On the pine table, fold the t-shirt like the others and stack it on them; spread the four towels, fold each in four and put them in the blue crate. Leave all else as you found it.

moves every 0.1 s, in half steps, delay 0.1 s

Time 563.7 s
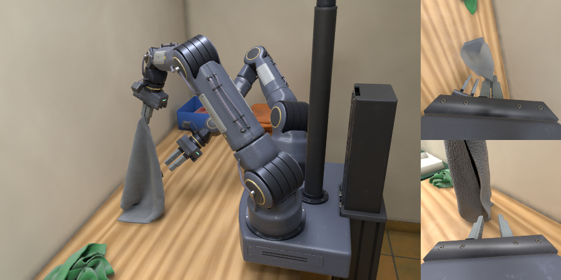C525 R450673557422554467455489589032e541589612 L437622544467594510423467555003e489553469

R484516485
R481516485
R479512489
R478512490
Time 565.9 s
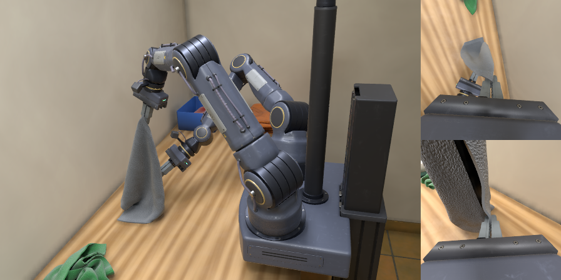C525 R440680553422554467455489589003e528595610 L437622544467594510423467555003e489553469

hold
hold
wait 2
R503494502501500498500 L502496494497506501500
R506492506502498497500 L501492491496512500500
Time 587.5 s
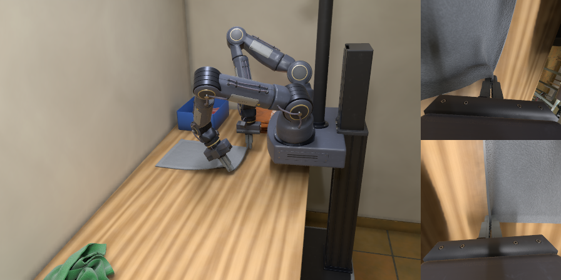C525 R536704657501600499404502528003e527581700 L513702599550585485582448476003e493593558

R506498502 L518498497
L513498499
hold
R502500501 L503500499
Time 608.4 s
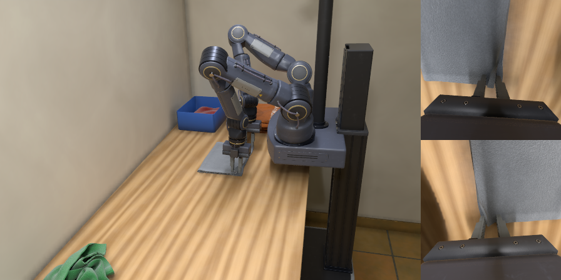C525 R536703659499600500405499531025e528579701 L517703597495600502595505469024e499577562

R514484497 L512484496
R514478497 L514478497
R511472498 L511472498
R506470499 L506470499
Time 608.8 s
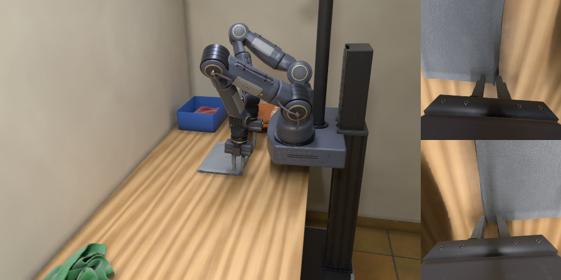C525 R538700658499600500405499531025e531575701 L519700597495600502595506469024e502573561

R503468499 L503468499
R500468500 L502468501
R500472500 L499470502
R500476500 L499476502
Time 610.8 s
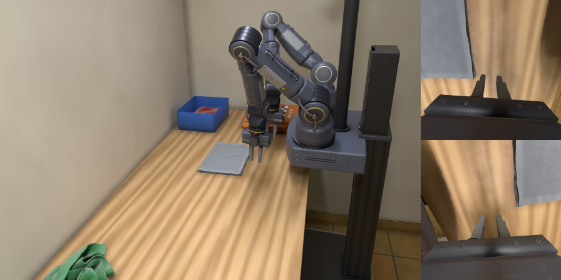C525 R560690654499600500408499540025e565566697 L535690594495600502592505460024e525562558

hold
hold
hold
hold
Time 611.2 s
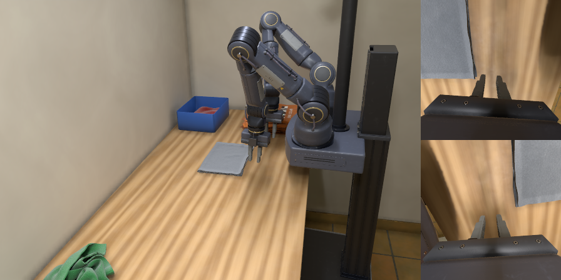C525 R560690654498600500408498540025e565566697 L536690594495600502592505460024e525562558

R493496496500504500503 L489496502500494500503
R485492493499508502500 L475492505498486499504
R476488489501514503500 L460490507499478497500
R469488485501518503505 L453488510499472497506
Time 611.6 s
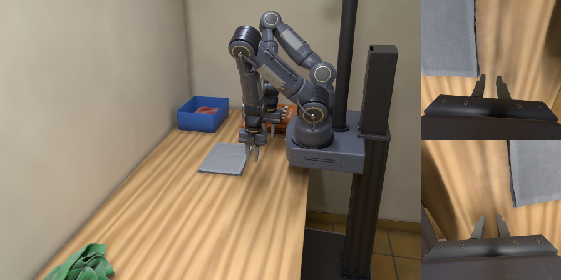C525 R557689653498600500411498545025e565565696 L531688595496600501595504469027e526561558

R463488481501520503500 L443488511499468497500
R460488477498522503500 L439488513499464497500
R460488474498524503500 L439490510498462496500
R461490472501524503504 L443490511498464496503
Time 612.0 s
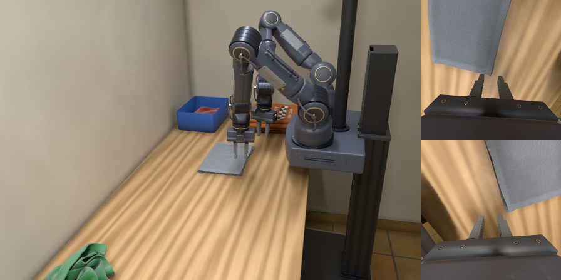C525 R548686648496600500420496560034e564565693 L517686598499600499600501496033e525562555

R462492471501522503500 L445492512499464497500
R463494469500522504500 L445494512499462497500
R466496468500522504500 L449496510499462497500
R467496467500524504503 L451496509499462497504
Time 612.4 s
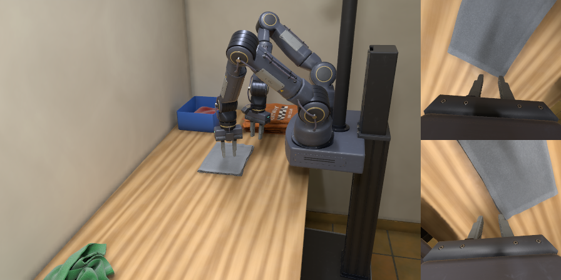C525 R541685642494600501429494570034e560566688 L507685600501600499598499520033e523565555

R469496463499524502500 L456496510498464496500
R470498462499524502500 L459496509498464496500
R471498460500526504500 L461498508499464497500
R474500459501528506500e480508461 L465500506500464496500
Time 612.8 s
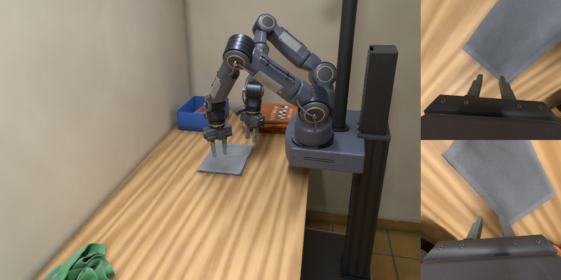C525 R534685634492600502443494582037e556567681 L498685602505600498590497544037e520568556

R476500456502532508500e480510454 L467502507500464496500
R475504453502534508500e481510448 L470504507500466496500
R475506453502536508500 L470506507502468497500
R475508450502536508500 L472508506503468495500
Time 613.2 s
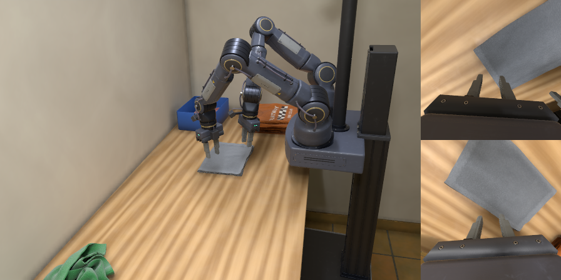C525 R529686625488599506464490593037e553569671 L491686603508600501576493565037e517572557

R475512446502536508500 L471512508503466495500
R474514445502536508500 L473514509500466496500
R475516443502538508500 L474516507500466496500
R477518443500536507500 L478518505502468497500e484526499
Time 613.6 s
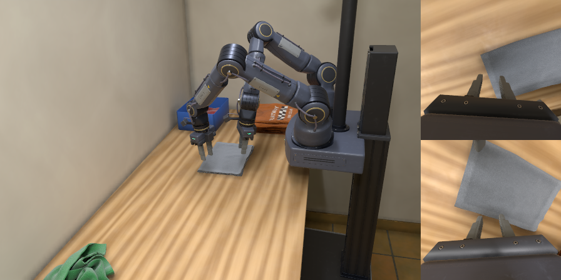C525 R523689614485598512491487599037e549573656 L485689605512599504558490581037e514576558

R478520438500536507500 L481520504502466497500e483528496
R478520438502536508500 L482522505503466495500e484528502
R481520445503532507500 L487518506502472497500e487522506
R485516453501526506500 L491516503500476496500
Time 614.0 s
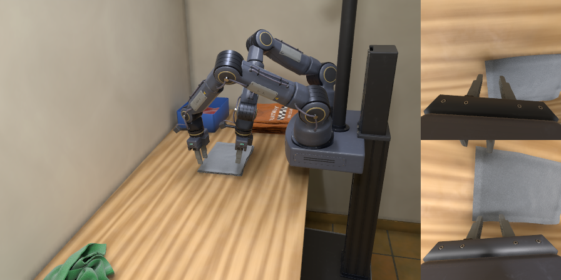C525 R517694600484597518519485597037e547580642 L481694606513599509536487592037e511581558

R491512463500520504500 L493512503501482498500
R495510475500514504500 L496510502501486498500
R499506487501508503500 L501504503
R500500496
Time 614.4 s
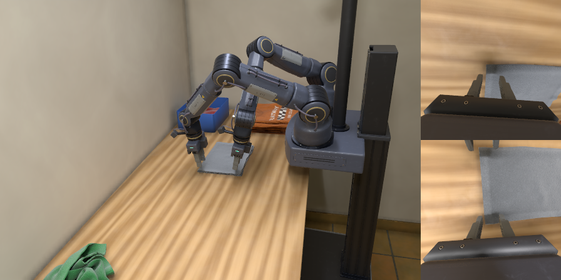C525 R516696595484597519527486595037e547583635 L480696606514598511528486595037e510583559

L502498501
hold
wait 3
L503496502
hold
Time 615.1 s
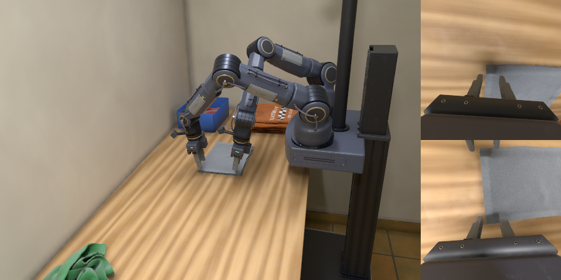C525 R516696595484597519528486595037e547583635 L479696606514598511528486595037e510583559

hold
hold
R501504503 L503506502
R502512504 L505512503
R502522504 L506522502
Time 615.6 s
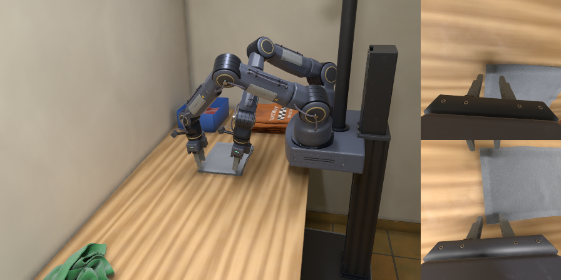C525 R516696596484597519527486595037e547584635 L480696606514598511528486595037e510584559

R502528504 L506528502
R501532503e489528498 L504534500
R502532501 L502532501
R502524501 L503524499
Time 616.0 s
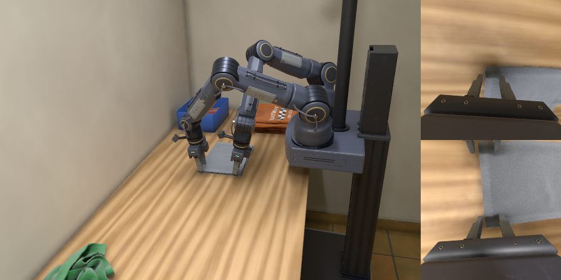C525 R516703596484597519527486595037e545589634 L480703606514598511528486595037e508588560

R503514499 L503514499
R503506499
hold
hold
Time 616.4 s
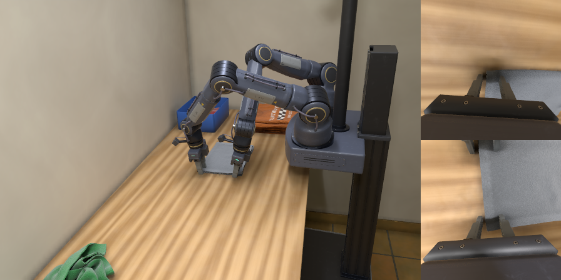C525 R516705596483597519528486595036e545590633 L480705606514598511528486595037e507589561

L503504502500500500497
hold
R503504502501500498495
L504502505503500499496
R504504505503500499492 L505502508504500498493
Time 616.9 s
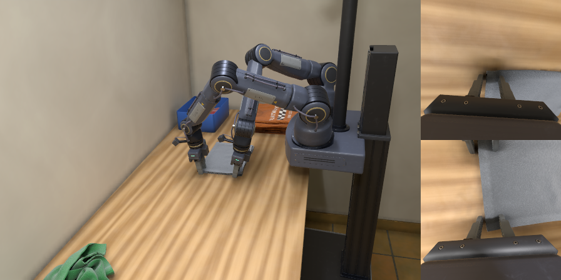C525 R516705596484597520528485595036e545590633 L480705606514598511528486595032e508589561

R504504505503500499500 L505502508504500498500
R505502508504500498495 L506502506503500499497
R505502508504500498500 L505502508504500500500
R505502508506500499497 L506502506506500499496
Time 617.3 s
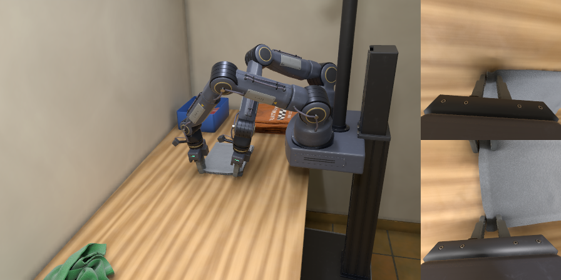C525 R516705597485596522527483595022e545591633 L480705607514598514527483595021e507590559

R505502508506500499500 L505502508
R505502508506500499496 L506502506504500498497
R505502508506500499500 L505502508507500497500
R505502508507500497497 L506502506508500498496
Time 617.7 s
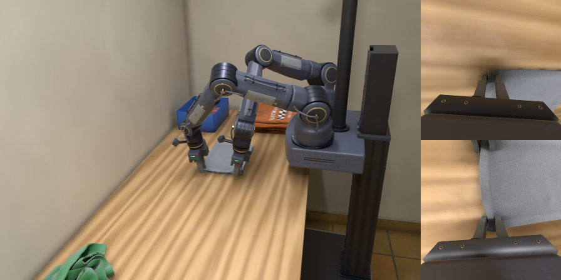C525 R516705597485596525527480594018e545591632 L481705608516597517527480594019e507591558

R505502508508500498500 L505502508508500498500
R506502506508500498495 L506502506506500499496
R505502508 L506502509506500499500
R506502506504500498493 L505502508504502498494
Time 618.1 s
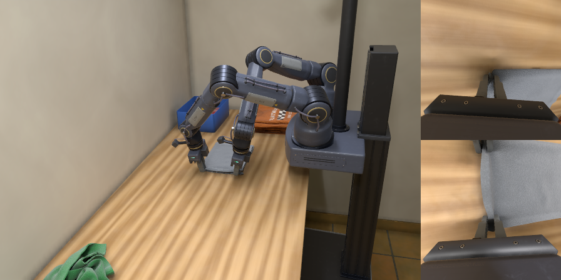C525 R516705598486595529527475593014e546592630 L481705608516596521527475593012e507592555

R506502509501500498493 L505500508501500498494
R506502506500500500494
R505500508500500500494 L506502506500500500500
R506500506501500498494
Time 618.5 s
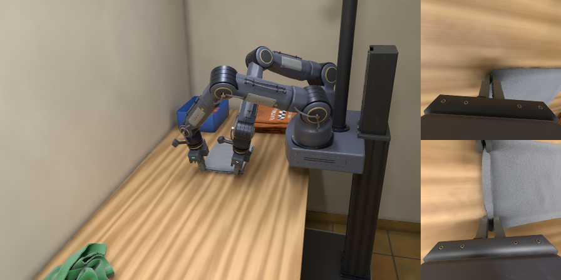C525 R517705599487594530527474593011e546592631 L481705609517596522527474593006e507592555

L504502505500500500490
R503502502500500500500
hold
hold
L503502502
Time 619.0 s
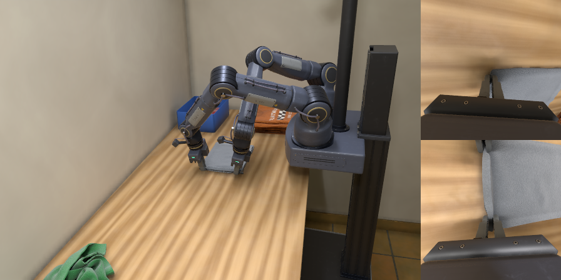C525 R517705599487594530527474593011e546592631 L481705610517596522527474593005e507592555

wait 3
R504494505 L504494505
R506484509 L505484510
R507470514497500501500 L508468517497500501500
R507460514 L509458520
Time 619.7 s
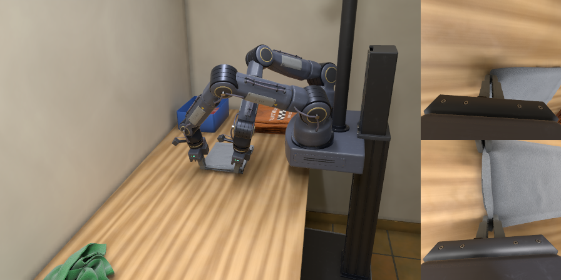C525 R517702601487595530527474593011e546589632 L482702611517596521527475593005e508590556

R506462513497500501500 L508462517
R505478508 L505476510499500502500
R502490504
hold
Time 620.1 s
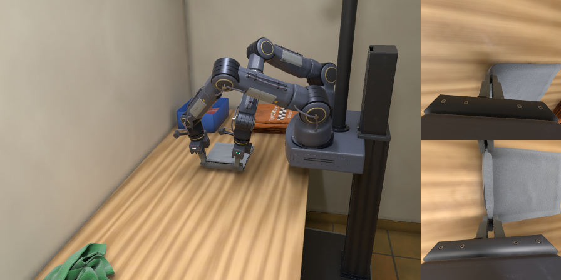C525 R518697602487595529527476593011e547584635 L483697613516597520527476593005e509586558

R503498502
hold
R503498502497500501500 L502496504
R503490507496500502500 L505488508497500501500
R505478515494500501500 L505478515494500501500
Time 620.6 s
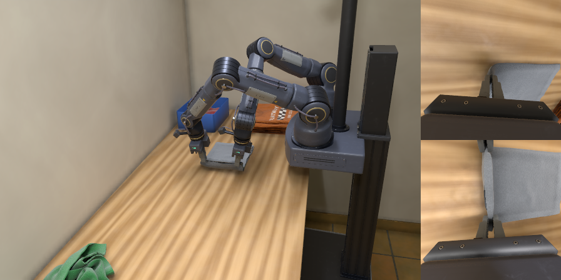C525 R518696603486595528527477594011e547583636 L483696614516597520527476593005e509585558

R508466522492502502500 L509468523492500502500
R512460529491502503500 L509460530489500502500
R512456536488500504500e513454558 L514454537488500504500
R514456545486500503500e515452569 L514454545487500506500
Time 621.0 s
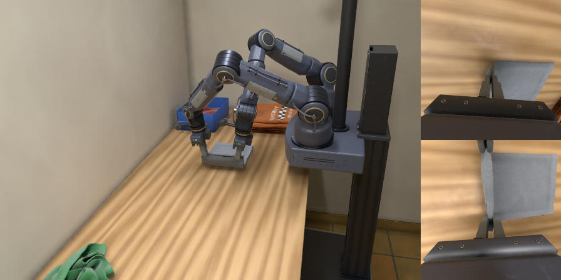C525 R520689608484596521527483595011e550574645 L484688620515598513527483595005e512579565

R515460550485500505500e520454572 L516460549485500505500
R517466551485500505500 L515464550482500505500
R519470552483500504500 L516470553482500505500
R516472556482500505500 L516472556482500505500
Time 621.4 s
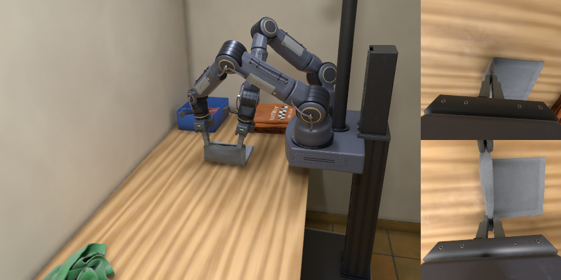C525 R523681619481598510528495596011e555565659 L487681630511599502528495596005e516575578

R519480560482500505500 L519480560482500505500e512506567
R519488560481500504500 L520488558480500506500
R519500560481500504500 L519500560480500506500
R517510559482500505500 L519512560482500505500
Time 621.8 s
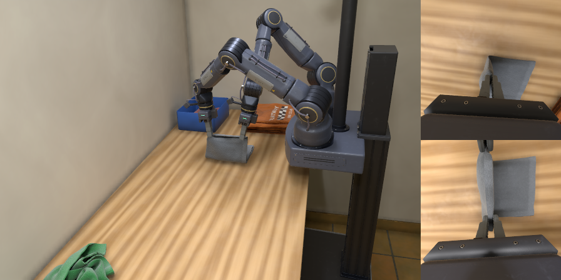C525 R526679631478597497527509596011e562559673 L491679642507599488528510596005e519576592

R516522556482502505500 L518522557482500505500
R516526553482502505500 L519526552482500505500
R517532551482500505500e499508531 L517532551484500506500
R518536550485500505500e492526557 L516536549485500505500
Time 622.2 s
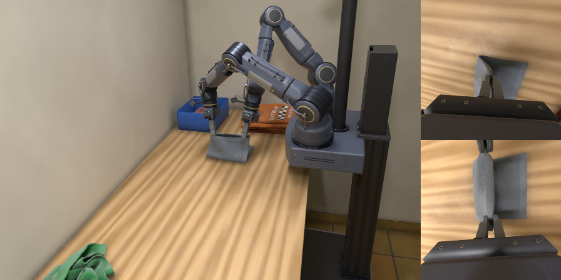C525 R529684642474595485527522594011e565559681 L494684653504597476527522594005e522585609

R519542545486500503500e488552597 L514540545485500505500
R513546542485500505500e493572619 L513544542487500506500
R511542535488500504500e500576612 L512544536490500505500
R509536527491500503500e508566588 L510536525491500503500
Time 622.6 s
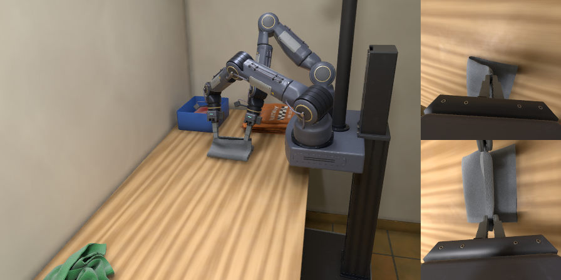C525 R532693651472593476527532591011e563571702 L497693662501594467526532591005e526597621

R505528518493500503500e507550559 L506528516
R504520512495500504500e506536539 L505520510496500502500
R502510504e501518520
Re500508507 L503502499
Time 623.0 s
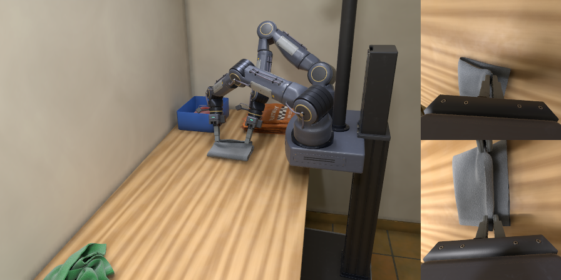C525 R533698654470591472526536590011e565579711 L498698665500593463526536590005e528604625

L501498498
R501498498
hold
hold
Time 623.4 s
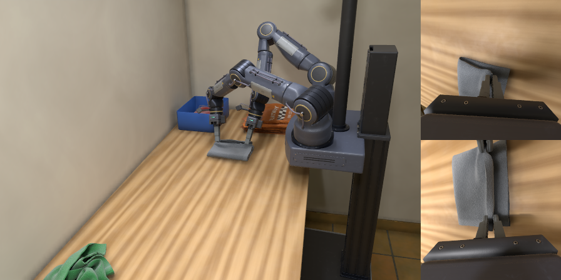C525 R533698654470591472526536590011e565579711 L498698665500593463526535590005e528604625

L499500497
R500500496
L500498496
hold
hold
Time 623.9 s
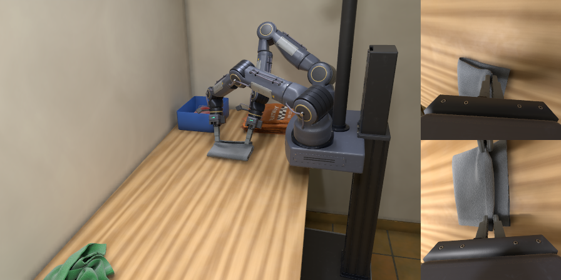C525 R533698654470591472526536590011e565579711 L498698665500593464526535590004e528604625

L501498498498500499500
hold
R503500499 L503502499
R505504503497498501500 L502504501499500502500
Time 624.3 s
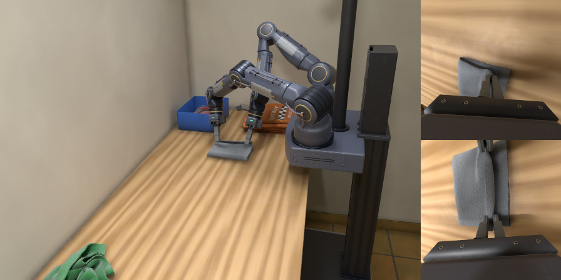C525 R533698654470591472526536590011e565579711 L498698665500593463526536590004e528605626

R506508509 L504508505496500502500
R506512513493500503500 L505512510493500503500
R506512513493500503500 L505514510492500502500
R505510510494500501500 L505510508
